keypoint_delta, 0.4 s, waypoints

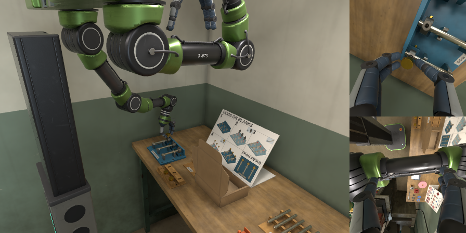R 48 11 684, 0 100 0, 80 0 60, 126, tips 0 -75 146, 12 74 147, -12 74 147. L -45 700 1352, 17 97 18, -67 25 -70, 29, tips 0 24 145, 12 -23 146, -12 -23 147. Base. Camera 1642, 0 39 92, 100 0 0

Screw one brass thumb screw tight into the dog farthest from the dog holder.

R500500500500500500500500500 L531500492488499505396501519t500500501i500500501m500501500 B500500500
